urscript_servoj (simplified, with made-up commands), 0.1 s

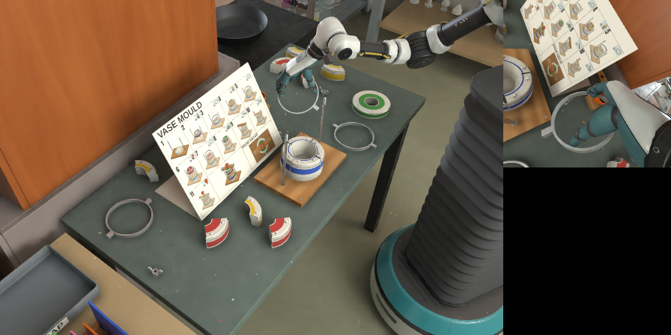R joints 20 32 91 20 -81 23, 507 -453 167, -9 5 -99, 91 -39 -10, 96, tips 17 -5 124, 24 105 124, 6 106 126, -10 40 66, -21 39 60. Torso joints 444. Base. Camera 1166 660 1148, -28 -63 -72, -92 40 0
servoj([0.3409, 0.5601, 1.5813, 0.3577, -1.4113, 0.3934])
rq_move(0)
set_thumb([0.017, -0.005, 0.124])
set_index([0.024, 0.105, 0.124])
set_middle([0.006, 0.106, 0.126])
set_ring([-0.010, 0.040, 0.066])
set_little([-0.021, 0.039, 0.060])
set_torso([0.444])
set_base([0.000, 0.000, 0.0000])

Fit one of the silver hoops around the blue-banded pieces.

servoj([0.4890, 0.4545, 1.5233, 0.2557, -1.5165, 0.3562])
set_thumb([0.018, -0.017, 0.120])
set_index([0.024, 0.106, 0.124])
set_middle([0.006, 0.117, 0.123])
set_little([-0.021, 0.040, 0.060])
set_base([0.000, 0.000, 0.0001])
